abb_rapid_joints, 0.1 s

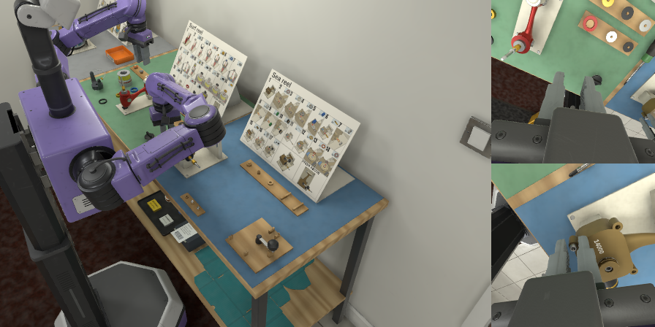R joints 104 4 81 101 -49 -95 42, 358 93 116, 0 0 -100, 99 -16 0, 15. L joints 99 84 106 112 -18 -149 116, 405 403 257, 0 0 -100, 42 -91 0, 24. Torso joints 716. Base. Camera -10 -1050 1043, 38 64 -67, 86 -51 0
T_ROB_R: MoveAbsJ [104.3,4.3,80.6,100.8,-48.6,-94.9,41.6], vmax, fine, tool0;
T_ROB_R: g_MoveTo 14.8;
T_ROB_L: MoveAbsJ [99.2,84.0,106.2,112.0,-18.5,-148.8,115.7], vmax, fine, tool0;
T_ROB_L: g_MoveTo 23.6;
Set_torso [715.6];
Set_base [0.0,0.0,0.0];

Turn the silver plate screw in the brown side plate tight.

T_ROB_R: MoveAbsJ [97.4,5.3,85.9,101.0,-51.5,-102.4,10.0], vmax, fine, tool0;
T_ROB_L: MoveAbsJ [99.2,84.0,106.2,112.0,-18.3,-148.9,115.8], vmax, fine, tool0;
Set_base [0.1,0.0,0.0];
